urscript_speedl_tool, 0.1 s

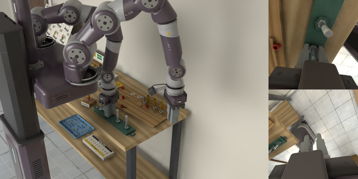R 151 770 1061, -1 100 0, 29 0 -96, 20. L -123 968 1381, 0 100 0, -69 0 -72, 26. Base. Camera 1749, 0 52 86, 100 0 0

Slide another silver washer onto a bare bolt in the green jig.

speedl(in_tool([0.000, 0.000, 0.000, 0.00, 0.00, 0.00]), a=5) # right
rq_move(201) # right
speedl(in_tool([0.000, 0.000, 0.000, 0.00, 0.00, 0.00]), a=5) # left
rq_move(146) # left
set_base([0.000, 0.000, 0.00])
